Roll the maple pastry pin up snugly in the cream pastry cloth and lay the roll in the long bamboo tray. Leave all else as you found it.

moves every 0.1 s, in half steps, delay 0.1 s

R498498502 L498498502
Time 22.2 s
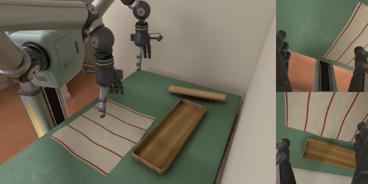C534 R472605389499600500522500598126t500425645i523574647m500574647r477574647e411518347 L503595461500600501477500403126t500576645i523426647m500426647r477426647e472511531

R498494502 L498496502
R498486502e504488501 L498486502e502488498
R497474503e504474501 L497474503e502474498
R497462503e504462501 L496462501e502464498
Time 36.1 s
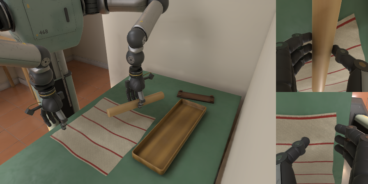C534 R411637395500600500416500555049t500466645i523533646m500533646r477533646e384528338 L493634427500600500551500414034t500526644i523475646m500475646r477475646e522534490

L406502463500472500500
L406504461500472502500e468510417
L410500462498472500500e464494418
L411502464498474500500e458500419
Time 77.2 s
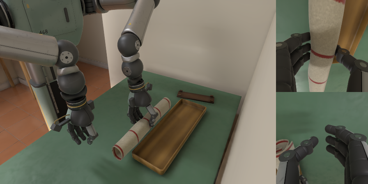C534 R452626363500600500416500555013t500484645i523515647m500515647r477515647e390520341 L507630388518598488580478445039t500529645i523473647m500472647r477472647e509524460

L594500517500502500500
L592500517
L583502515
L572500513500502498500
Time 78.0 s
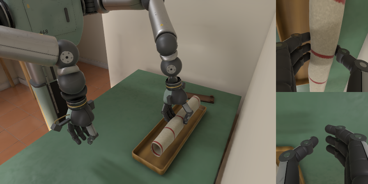C534 R452626363500600500416500555013t500484645i523515647m500515647r477515647e390520341 L540631393518598487579478443039t500529645i523473647m500472647r477472647e514526468

hold
L500496502
hold
hold
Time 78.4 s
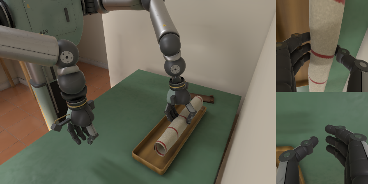C534 R452626363500600500416500555013t500484645i523515647m500515647r477515647e390520341 L542631393518598487579478443039t500529645i523473647m500472647r477472647e514527468

hold
hold
L497496503
hold
hold
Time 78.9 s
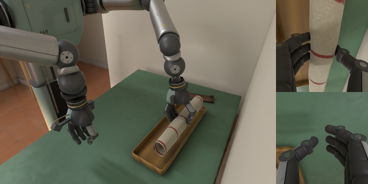C534 R452626363500600500416500555013t500484645i523515647m500515647r477515647e390520341 L542631393518598487579478443039t500529645i523473647m500472647r477472647e514527468

hold
hold
hold
hold
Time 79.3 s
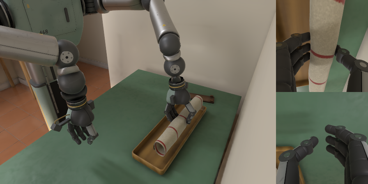C534 R452626363500600500416500555013t500484645i523515647m500515647r477515647e390520341 L542631393518598487579478443039t500529645i523473647m500472647r477472647e514527468

hold
hold
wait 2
L495514505500502500500
L491532508
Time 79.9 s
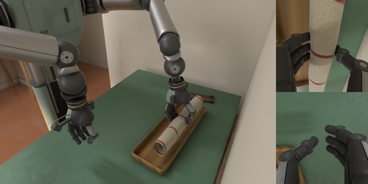C534 R452626363500600500416500555013t500484645i523515647m500515647r477515647e390520341 L542631393518598487579478443039t500529645i523473647m500472647r477472647e514527468

L490542510
L490542510
L488534511
L486528511
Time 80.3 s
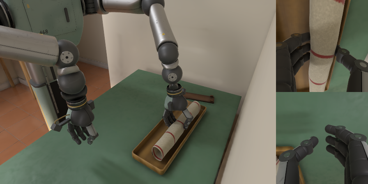C534 R452626363500600500416500555013t500484645i523515647m500515647r477515647e390520341 L540641395518598487579478442039t500529645i523473647m500472647r477472647e514532468

Re504504501 L486520509e497510495
L486516511
L491508506
hold
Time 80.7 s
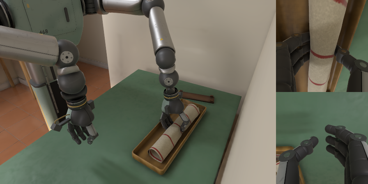C534 R452626363500600500416500555013t500484645i523515647m500515647r477515647e390520341 L538646397518598487579478442038t500528645i523473647m500472647r477472647e515534469

hold
Rt500499500i500501500m500501500r500501500
Rt500495500i500505500m500505500r500505500 Lt500475491i500513496m500514496r500514496
Rt500492500i500508500m500508500r500508500 L498496502t500491497i500503498m500503498r500503498
Rt500489500i500510500m500510500r500510500 Lt500506500i500493500m500493500r500493500
Rt500488500i500511500m500511500r500511500 L500494500t500511501i500491500m500491500r500491500
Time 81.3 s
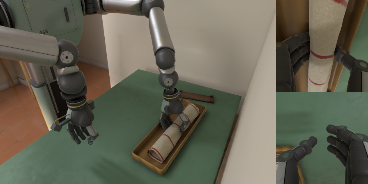C534 R452626363500600500416500555021t500480645i523519647m500519647r477519647e390520341 L538646397518598487579478442039t500528644i523472647m500472647r477472647e515534469

Rt500488500i500512500m500512500r500512500 L500490500t500513501i500490500m500491500r500491500
Rt500488500i500512500m500512500r500512500 L497482503t500508500i500495500m500495500r500496500
L491470506t500503500m500498500
L488452511
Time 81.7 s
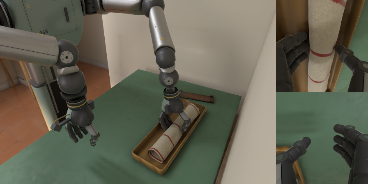C534 R452626363500600500416500555048t500467645i523532647m500532647r477532647e390520341 L538644397518598487579478442058t500539645i523463647m500463647r477463647e515533469

L483438516
L468432523
L454434532
L449446538
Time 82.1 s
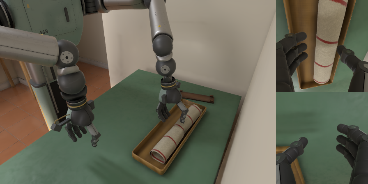C534 R452626363500600500416500555057t500462645i523537647m500537647r477537647e390520341 L534632400518597487579478442059t500539645i523463647m500463647r477463647e517525475

L449454538e507468533
L456464534e503472524
L465470526e502480518
L473480518500502502500e500488510
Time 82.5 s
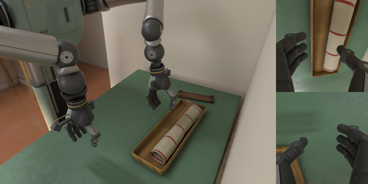C534 R452626363500600500416500555057t500462645i523537647m500537647r477537647e390521341 L524622407518597487579477443059t500539645i523463647m500463647r477463647e519518483

L483484514
L490492508
L495496503
hold
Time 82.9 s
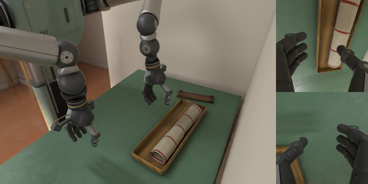C534 R452626363500600500416500555057t500462645i523537647m500537647r477537647e390521341 L520619410518598487578478442059t500539645i523463647m500463647r477463647e519515485

hold
hold
hold
hold
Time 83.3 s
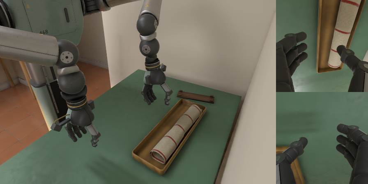C534 R452626363500600500416500555057t500462645i523537647m500537647r477537647e390521341 L520619410517598487578478442059t500539645i523463647m500463647r477463647e519515485

hold
hold
hold
hold
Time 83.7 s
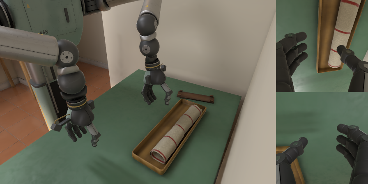C534 R452626363500600500416500555057t500462645i523537647m500537647r477537647e390521341 L520619410517598487578478442059t500539645i523463647m500463647r477463647e519515485

done
